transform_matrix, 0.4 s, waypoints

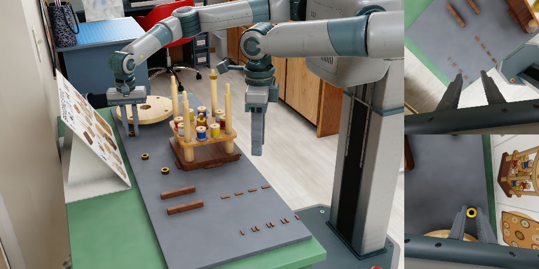R 762 -179 30, 0 0 -100, 96 -28 0, 22. L 525 366 213, 0 0 -100, -51 -86 0, 45. Base. Camera 917 1204 749, -25 -84 -48, -95 31 -5
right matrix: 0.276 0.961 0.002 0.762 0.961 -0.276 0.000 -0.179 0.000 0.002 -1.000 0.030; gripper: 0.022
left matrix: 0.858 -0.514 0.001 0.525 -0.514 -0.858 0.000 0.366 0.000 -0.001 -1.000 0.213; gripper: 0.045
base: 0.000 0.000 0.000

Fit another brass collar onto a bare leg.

right matrix: 0.268 0.963 0.001 0.756 0.963 -0.268 -0.001 -0.172 -0.001 0.001 -1.000 0.064; gripper: 0.017
left matrix: 0.858 -0.514 0.000 0.525 -0.514 -0.858 0.001 0.366 0.000 -0.001 -1.000 0.213
